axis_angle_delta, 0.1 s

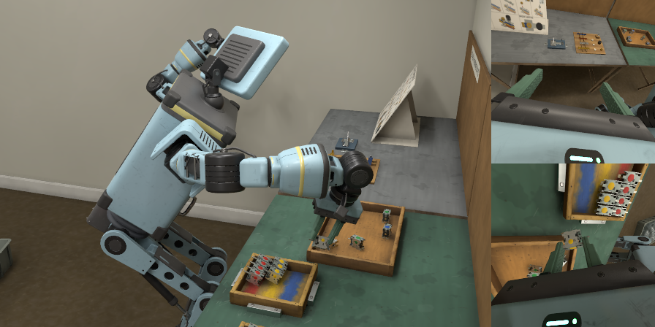R 465 -512 99, -32 12 -94, -95 -7 31, 35. L 254 513 301, 72 -41 -56, -51 -86 -1, 110. Base. Camera 307 -1694 791, -3 92 -38, 100 3 -1

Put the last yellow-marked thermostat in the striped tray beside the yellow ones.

right position: -3.3 -3.7 0.1; rotation: 0.70 0.15 -0.69 16.1; gripper: 2.5
left position: 0.0 0.0 0.0
base: 0.0 0.0 0.0
